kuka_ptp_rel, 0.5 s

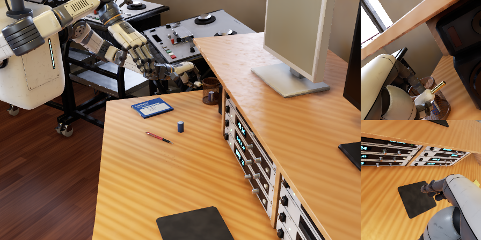R joints 114 7 -84 92 -103 95 -96, 437 74 399, 0 0 -100, 100 0 0, 96, tips 15 -12 123, 21 106 124, 4 106 125, -13 107 122, -28 104 102. L joints -26 47 13 108 -24 -72 97, 347 554 135, 29 50 -82, -20 -81 -56, 5, tips 15 -33 124, 16 -61 125, 7 -45 63, -10 -43 55, -22 -42 51. Torso joints 589. Camera 1234 -877 916, -49 72 -49, 83 55 -2

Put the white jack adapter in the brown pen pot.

L: PTP_REL {A1 -1.75, A2 -0.58, A3 3.09, A4 -2.20, A5 -1.51, A6 1.57, A7 2.05}
L: GRIP(0.0)
